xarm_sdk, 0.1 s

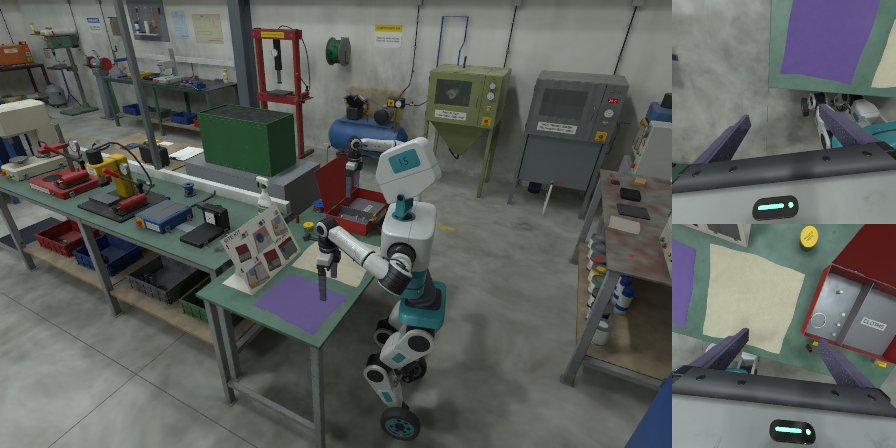R 380 -353 334, 3 1 -100, -7 -100 -1, 128. L 293 379 275, 0 0 -100, 0 -100 0, 128. Base. Camera -59 1495 1219, 24 -83 -50, -96 -27 0
right.set_servo_cartesian([380.1, -352.7, 333.9, -179.4, -1.6, -3.8])
right.set_gripper_position(850)
left.set_servo_cartesian([292.6, 379.0, 275.5, 179.9, 0.0, 0.0])
left.set_gripper_position(850)
base.move(0.0, 0.0, 0.0)

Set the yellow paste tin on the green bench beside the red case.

right.set_servo_cartesian([373.8, -372.2, 336.9, -178.2, -3.3, -7.8])
left.set_servo_cartesian([292.5, 379.2, 275.3, 180.0, 0.0, 0.0])
